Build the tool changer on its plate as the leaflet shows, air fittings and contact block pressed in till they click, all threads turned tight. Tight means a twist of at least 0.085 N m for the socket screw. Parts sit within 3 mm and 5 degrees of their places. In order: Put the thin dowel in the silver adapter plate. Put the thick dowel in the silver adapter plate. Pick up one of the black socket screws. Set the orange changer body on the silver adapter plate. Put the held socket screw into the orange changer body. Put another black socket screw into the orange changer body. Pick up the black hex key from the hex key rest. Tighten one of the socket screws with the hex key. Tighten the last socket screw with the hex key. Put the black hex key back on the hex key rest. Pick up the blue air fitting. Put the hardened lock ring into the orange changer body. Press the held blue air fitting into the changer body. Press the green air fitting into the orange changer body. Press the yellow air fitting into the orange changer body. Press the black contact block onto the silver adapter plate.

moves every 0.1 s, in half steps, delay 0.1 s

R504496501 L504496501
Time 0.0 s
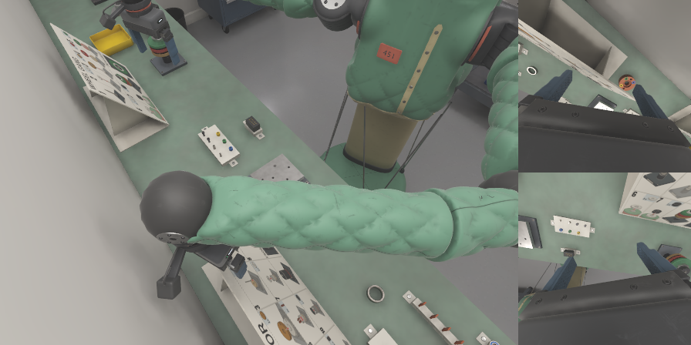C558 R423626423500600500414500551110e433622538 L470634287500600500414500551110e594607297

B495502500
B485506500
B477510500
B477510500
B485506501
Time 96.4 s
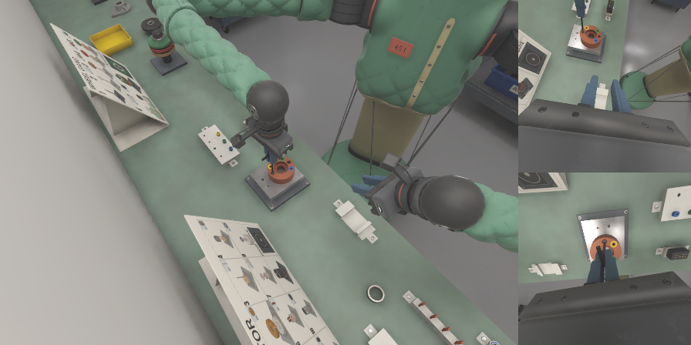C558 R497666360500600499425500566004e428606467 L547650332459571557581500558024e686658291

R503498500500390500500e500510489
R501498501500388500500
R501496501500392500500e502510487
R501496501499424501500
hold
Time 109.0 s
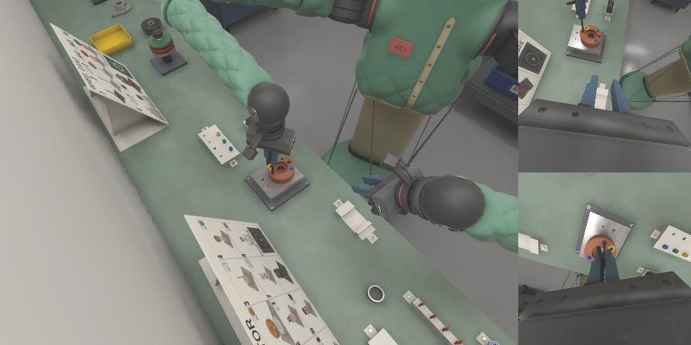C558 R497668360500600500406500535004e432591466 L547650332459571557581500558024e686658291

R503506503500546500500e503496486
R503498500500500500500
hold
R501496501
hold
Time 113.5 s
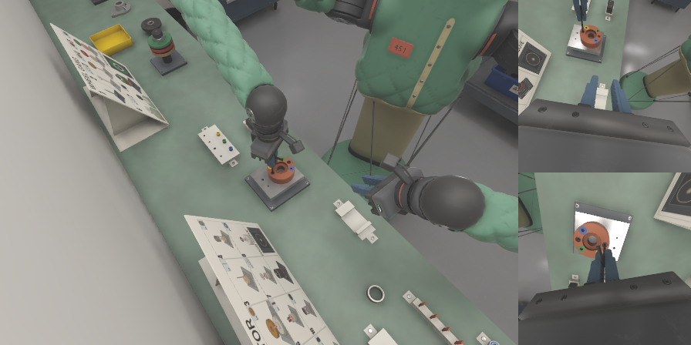C558 R497670360502600499446500416004e440569465 L547650332459571557581500558024e686658291

hold
R501498501499500499500
R503492503e493516496
R503480503e486530500
R503476500500474500500e484534498
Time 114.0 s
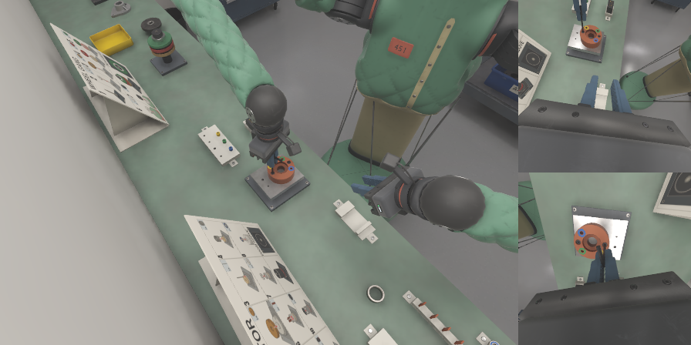C558 R497669360502600498442500418004e440569465 L547650332459571557581500558024e686658291

R501486501500432500500e486534491
R501494501500404500500e489530489
R503498503500392500500
R504500501500388500500e492526483
R503498500500388500500
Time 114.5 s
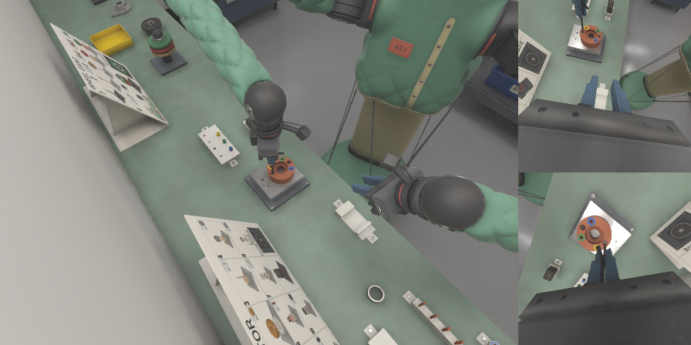C558 R497667360503600500502500400004e436577467 L547650332459571557581500558024e686658291

R501496501500386500500e495522483
R503498503500388500500
R503498503499386501500e496522482
R501498501499386501500
R501498501500390500500e496516484
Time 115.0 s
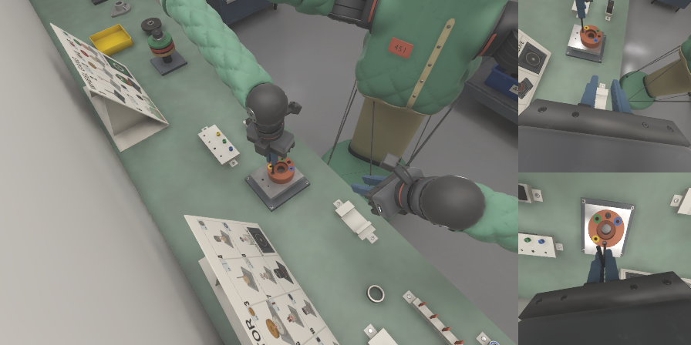C558 R498667361501600503588500453004e435582465 L547650332459571557581500558024e686658290

R501498501500388500500
R501498501500386500500e497518486
R501498501500386500500
R501498501501388501500e497516486
R501498501501388501500
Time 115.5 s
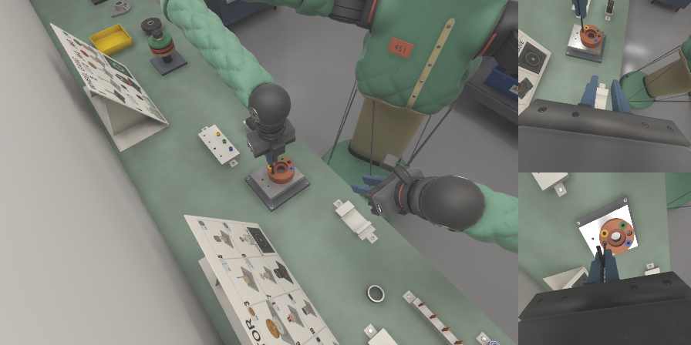C558 R497667361498600502585500553004e433586465 L547650332459571557581500558024e686658291

R503498500500388500500e496514493
R503498500500390500500
R503496500500386500500e494516497
R501498501500386500500
R501498501500390500500e496518496
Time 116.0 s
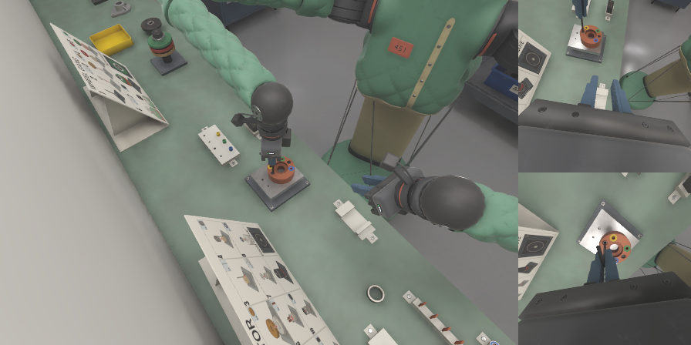C558 R497667360497600499486500599004e432591466 L547650332459571557581500558024e686658291

R501498501500392500500
R503498500501394501500e496518493
R504500501501394501500e499514490
R503496500500392500500
R503496500500396500500e496516496
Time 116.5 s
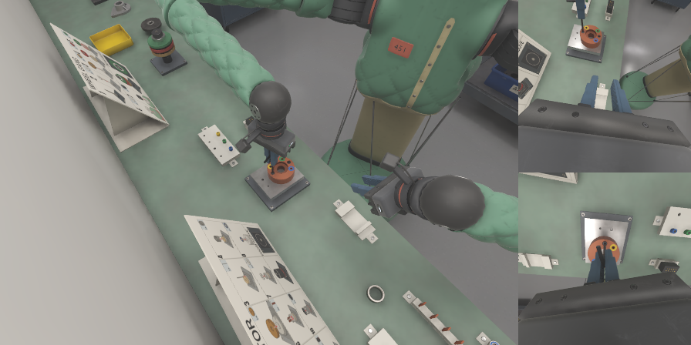C558 R497668360498600497414500550004e431594467 L547650332459571557581500558024e686658291

R503500503500434500500
R503502503
R501508501
R503510500500504500500
R503506500500540500500
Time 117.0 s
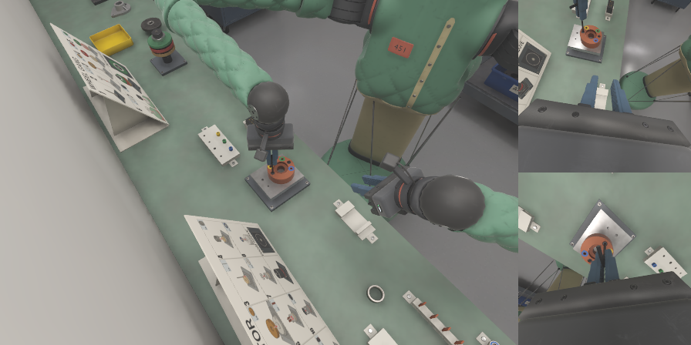C558 R497669360500600497400500502004e430597468 L547650332459571557581500558024e686658291

R501500501500584500500e504492484
R503498503500606500500
R503498503500608500500e506488483
R504498501500610500500
R504498501500608500500e503490483
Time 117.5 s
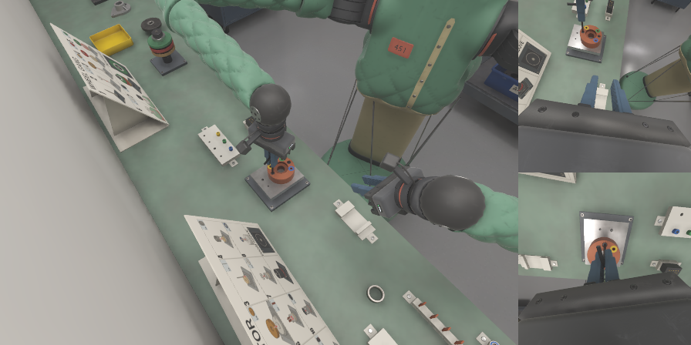C558 R497670360497600498433500574004e431594466 L547650332459571557581500558024e686658291

R503498503500606500500
R503498503499608499500e504490484
R503498503499610499500
R504498501500610500500e504492482
R504498501500612500500e506488483
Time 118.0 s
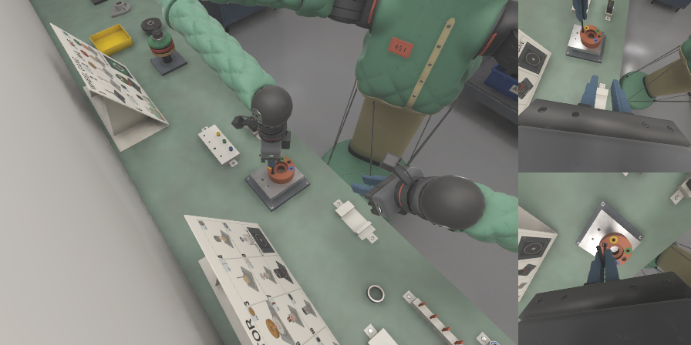C558 R497670361496600500518501598004e432591465 L547650332459571557581500558024e686657291

R504498501499614499500
R503498500499612499500e504492487
R503498500499614499500
R503498500500612500500e506488486
R503498500500614500500
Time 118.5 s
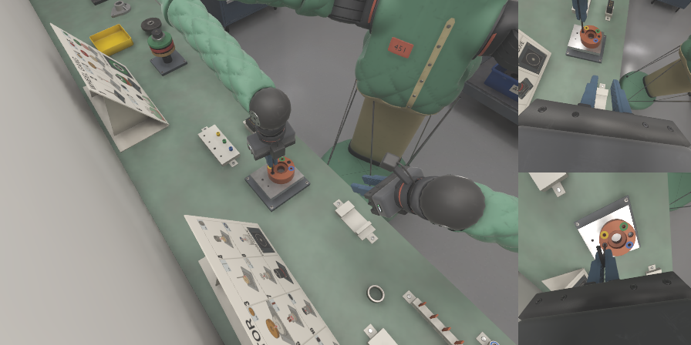C558 R497670361499600503594500533004e433587464 L547650332459571557581500558024e686658291

R503498500500616500500e504486493
R504498501499612501500
R504498501499612501500e504488493
R503498500499614501500
R503498500499610499500e506488494
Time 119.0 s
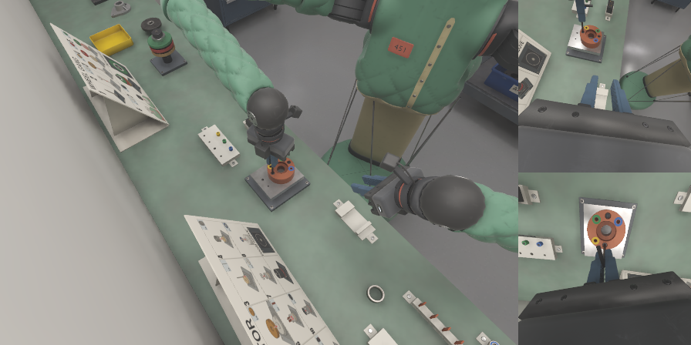C558 R497670361501600502575500434004e434583465 L547650332459571557581500558024e686658291

R503498500499610499500
R503498500500608500500e507486490
R503498500500608500500
R503498500500608500500e507482490
R501498501499600499500
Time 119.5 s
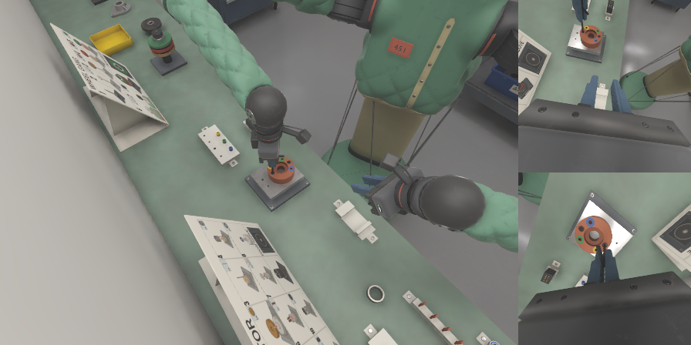C558 R497670360502600499482500402004e436579466 L547650332459571557581500558024e686658291

R501498501499564499500
R501498501500524500500
hold
hold
R503486500
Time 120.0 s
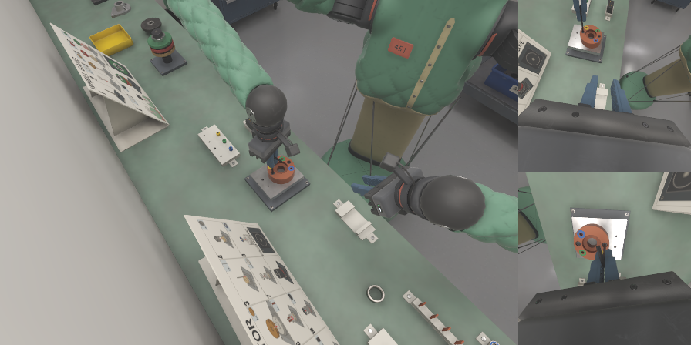C558 R497670360502600498438500422004e437576466 L547650332459571557581500558024e686658291

R503476500500492500500
R504478501500456500500e500500492
R503490503500416500500e496514487
R501496501500394500500e493522484
R501500501500390500500
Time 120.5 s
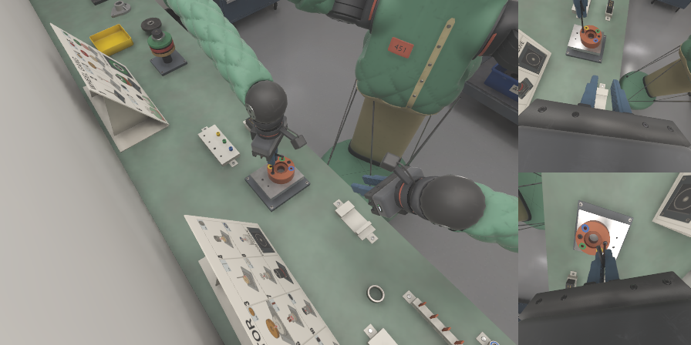C558 R498667360503600499466500406004e436577467 L547650332459571557581500558024e686658291

R501498501500386500500e493524484
R501498501500386500500
R503496503499388501500e496520484
R503498503499386501500
R504498501500390500500e496518482
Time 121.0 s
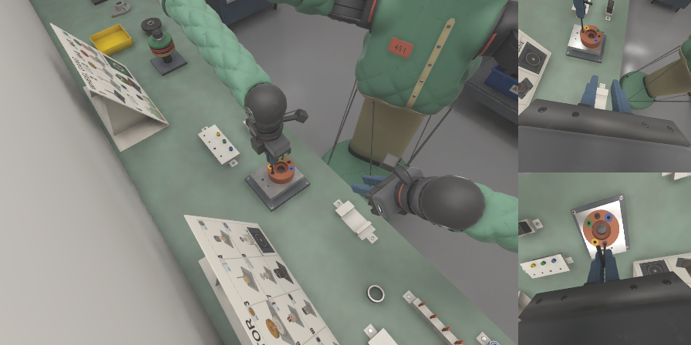C558 R497667361502600502565500424004e434582466 L547650332459571557581500558024e686658291

R501498501500390500500
R501498501500390500500e499516482
R501498501500388500500
R501498501500388500500e497516486
R501498501500388500500
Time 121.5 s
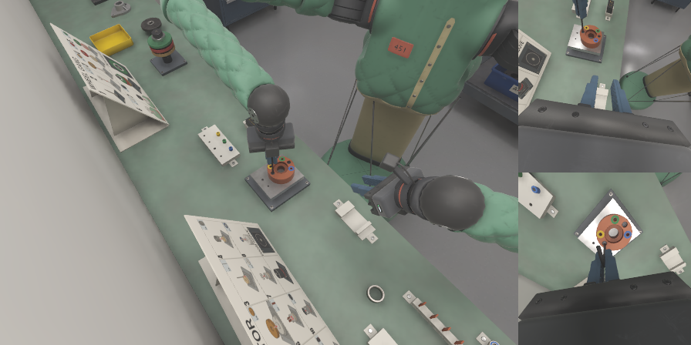C558 R497667360499600503598500519004e433586465 L547650332459571557581500558024e686658291

R503496500500388500500e497516489
R501498501500390500500
R501498501499386501500e499516490
R501498501500386500500
R503498500501388501500e494516494
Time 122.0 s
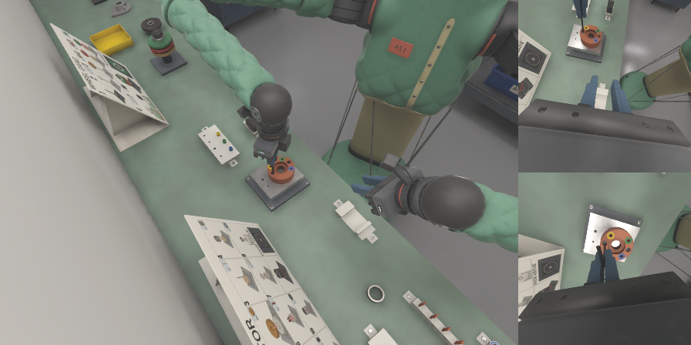C558 R497667360497600501533500595004e432590465 L547650332459571557581500558024e686658291

R503498500500392500500
R503498500500392500500e496516496
R501498501500394500500
R503498500500392500500e497514494
R504498501500392500500
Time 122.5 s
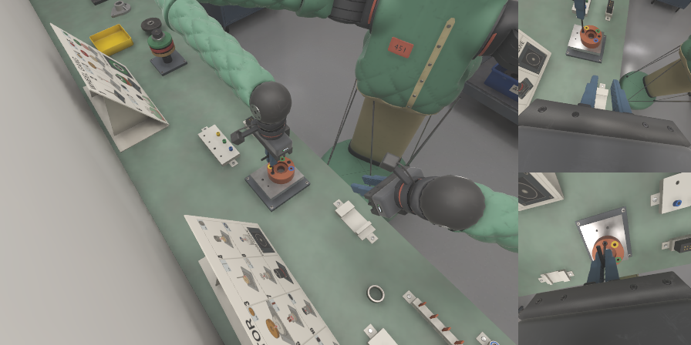C558 R497667360498600498436500577004e431594467 L547650332459571557581500558024e686657291

R501498501500394503500e497514494
R501498501499414501500
R503500500500454500500
R504504501
R504510501
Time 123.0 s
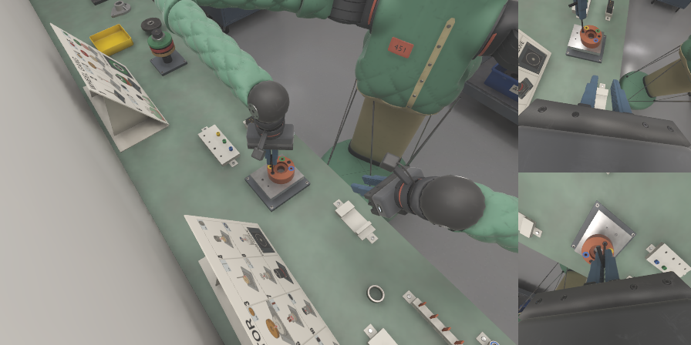C558 R497668360500600497400500507004e430597468 L547650332459571557581500558024e686658291

R501510501500522500500
R501504501500562500500e503494486
R501498501500594500500
R503498503500604500500e504490484
R503498503500608500500
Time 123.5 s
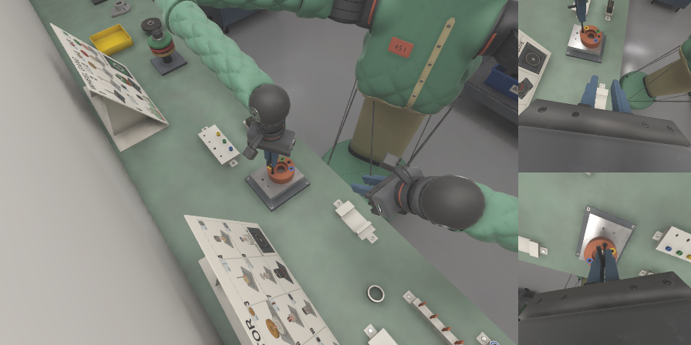C558 R497670360498600497411500545004e430596467 L547650332459571557581500558024e686658291

R503498503500606500500e506490480
R503498503500608500500
R504498501499608499500e503492486
R504498501499612499500
R504498501500610500500e504490482
